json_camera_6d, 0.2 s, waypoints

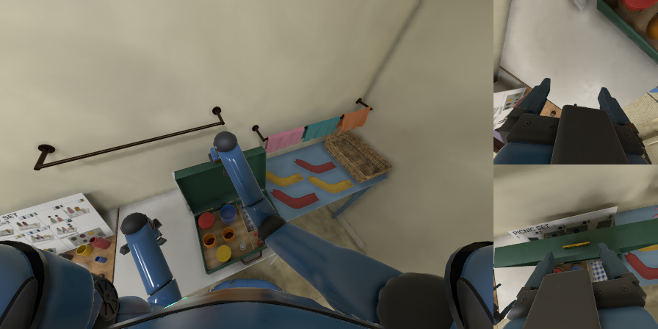R -113 -32 754, -19 17 97, 93 -29 24, 86. L -411 312 747, -15 49 86, 72 65 -25, 94. Base. Head 0 50. Camera 982, 0 -62 -78
{"right": {"position": [-0.113, -0.032, 0.754], "rotation": [-0.323, -0.941, 0.106, 0.927, -0.292, 0.236], "gripper": 0.086}, "left": {"position": [-0.411, 0.312, 0.747], "rotation": [0.681, -0.575, 0.453, 0.716, 0.651, -0.250], "gripper": 0.094}, "base": [0.000, 0.000, 0.000], "head": [0.002, 0.874]}

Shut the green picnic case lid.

{"right": {"position": [-0.115, -0.030, 0.765], "rotation": [-0.322, -0.941, 0.106, 0.927, -0.291, 0.236], "gripper": 0.086}, "left": {"position": [-0.410, 0.312, 0.747], "rotation": [0.681, -0.575, 0.453, 0.716, 0.651, -0.250], "gripper": 0.094}, "base": [0.000, 0.000, 0.000], "head": [-0.001, 0.874]}
